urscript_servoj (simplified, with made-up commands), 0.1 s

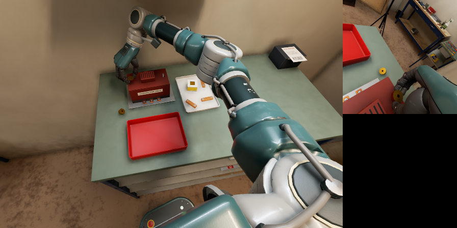R joints 76 23 -73 48 110 -85 -85, 638 -75 119, 0 0 -100, -28 96 0, 19, tips 14 31 124, 23 65 125, 6 63 124, -10 43 56, -22 42 51. Torso joints 778. Base. Head -24 57. Camera 122 -31 605, 49 -22 -85, -41 -91 0
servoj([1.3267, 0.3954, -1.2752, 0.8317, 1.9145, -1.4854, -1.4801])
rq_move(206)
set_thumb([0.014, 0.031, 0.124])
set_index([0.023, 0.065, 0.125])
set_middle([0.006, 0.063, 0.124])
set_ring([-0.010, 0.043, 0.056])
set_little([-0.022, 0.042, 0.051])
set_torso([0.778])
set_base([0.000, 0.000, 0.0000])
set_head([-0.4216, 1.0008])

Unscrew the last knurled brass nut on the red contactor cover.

servoj([1.3445, 0.3341, -1.2719, 0.7171, 1.9207, -1.5993, -1.6438])
rq_move(244)
set_thumb([0.018, 0.038, 0.122])
set_index([0.023, 0.057, 0.123])
set_middle([0.006, 0.059, 0.123])
set_ring([-0.010, 0.042, 0.056])
set_little([-0.021, 0.041, 0.051])
set_base([0.000, 0.000, -0.0005])
